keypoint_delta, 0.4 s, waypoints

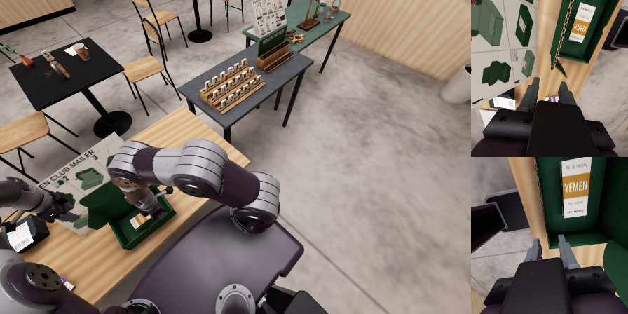R -331 848 227, 1 100 0, -71 1 70, 36. L -599 703 182, 0 100 1, 71 1 -70, 41. Base. Camera 1751, 0 86 52, 100 0 0

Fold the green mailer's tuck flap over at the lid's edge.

R497547488497501498502500503 L541501540499499497502499501 B500500500
